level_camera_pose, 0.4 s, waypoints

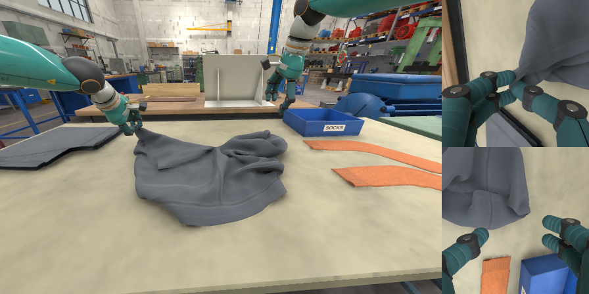R 179 104 517, -7 94 33, -17 -34 92, 59, tips 0 -38 145, 12 37 147, -12 38 147. L -294 184 519, -5 71 70, 5 70 -71, 0, tips 0 4 142, 12 -8 145, -12 -5 144. Base. Head -4 27. Camera 269, 0 45 89, 100 0 0
R545526379493594533483466592059t500500500i500500500m500500500 L426546380495571570505570429000t500500500i500500500m500500500 B500500500 E500500

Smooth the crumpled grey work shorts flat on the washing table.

R540528362492596526475473593059 Lt500479486i500520490m500517491
